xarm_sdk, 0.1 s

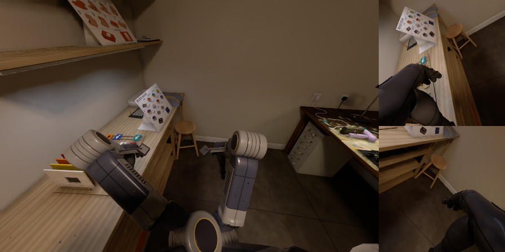R 465 -167 228, 0 0 -100, 100 0 0, 96, tips 15 -12 123, 21 106 124, 4 106 125, -13 107 122, -28 104 102. L 468 153 249, 0 -3 -100, -100 5 -1, 96, tips 15 12 123, 21 -106 124, 4 -106 125, -13 -107 122, -28 -104 102. Base. Camera 121 -11 664, 82 -9 -57, -11 -99 0
right.set_servo_cartesian([464.6, -167.2, 227.7, -179.9, -0.1, 90.0])
right.set_gripper_position(850)
right.move_thumb(14.9, -12.0, 123.1)
right.move_index(21.1, 105.6, 124.2)
right.move_middle(3.9, 106.3, 125.3)
right.move_ring(-12.5, 106.7, 121.6)
right.move_little(-28.2, 104.3, 102.2)
left.set_servo_cartesian([468.1, 153.1, 248.5, -179.7, -2.0, -93.0])
left.set_gripper_position(850)
left.move_thumb(15.1, 12.0, 123.1)
left.move_index(21.1, -105.7, 124.2)
left.move_middle(4.0, -106.2, 125.3)
left.move_ring(-12.5, -106.9, 121.5)
left.move_little(-28.1, -104.4, 102.2)
base.move(0.0, 0.0, 0.0)

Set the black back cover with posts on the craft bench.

right.set_servo_cartesian([464.6, -166.8, 227.9, -179.9, 0.0, 90.0])
left.set_servo_cartesian([482.4, 175.6, 235.0, -177.8, -5.0, -96.6])
base.move(0.0, 0.3, 0.0)
